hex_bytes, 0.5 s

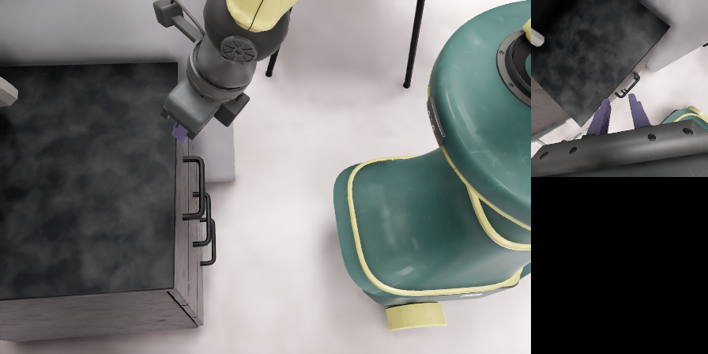R -78 483 310, -34 94 10, 51 9 85, 32. Camera 803, 4 90 43, 100 -5 0

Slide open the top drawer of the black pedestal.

63D81AACB7F3A61BF9B5C
